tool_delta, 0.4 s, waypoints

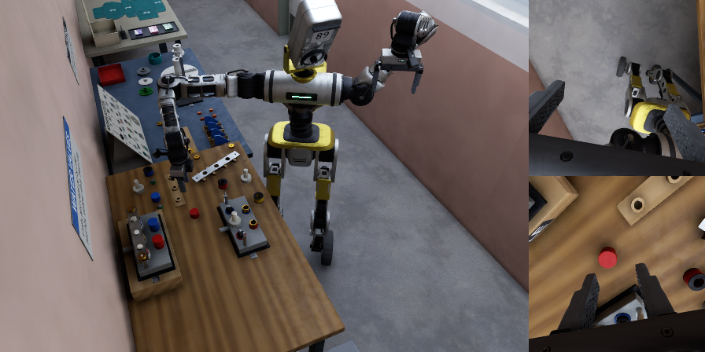R -326 1086 1078, 0 100 -1, 6 1 100, 42. L 389 716 1123, 0 100 0, -99 0 14, 110. Base. Camera 2097, -2 70 72, 100 3 0

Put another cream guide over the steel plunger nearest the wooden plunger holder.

R649564526499500499500 B500500500
